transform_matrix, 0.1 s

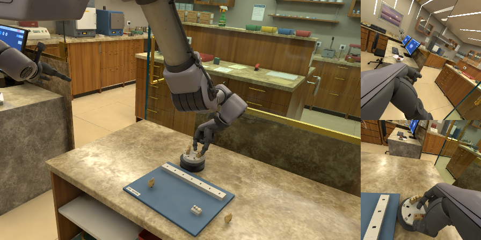R 479 -335 83, -31 13 -94, 77 62 -17, 14, tips 15 26 124, 22 67 125, 5 44 74, -11 40 66, -27 38 59. L 423 217 310, 80 -37 -47, -43 -90 -3, 96, tips 15 12 123, 26 -105 124, 5 -106 125, -16 -106 122, -40 -102 103. Base. Camera -429 -424 580, 90 18 -39, 23 -97 9
right matrix: -0.562 0.767 -0.309 0.479 0.774 0.619 0.131 -0.335 0.292 -0.166 -0.942 0.083; gripper: 0.014; thumb: 0.015 0.026 0.124; index: 0.022 0.067 0.125; middle: 0.005 0.044 0.074; ring: -0.011 0.040 0.066; little: -0.027 0.038 0.059
left matrix: 0.416 -0.431 0.801 0.423 -0.228 -0.902 -0.366 0.217 0.880 -0.030 -0.474 0.310; gripper: 0.096; thumb: 0.015 0.012 0.123; index: 0.026 -0.105 0.124; middle: 0.005 -0.106 0.125; ring: -0.016 -0.106 0.122; little: -0.040 -0.102 0.103
base: 0.000 0.000 0.000

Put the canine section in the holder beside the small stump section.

right matrix: -0.589 0.746 -0.312 0.458 0.752 0.647 0.128 -0.325 0.297 -0.159 -0.941 0.092; thumb: 0.015 0.027 0.124; index: 0.023 0.067 0.125; middle: 0.005 0.043 0.074
left matrix: 0.417 -0.430 0.801 0.423 -0.228 -0.902 -0.366 0.217 0.880 -0.030 -0.474 0.310
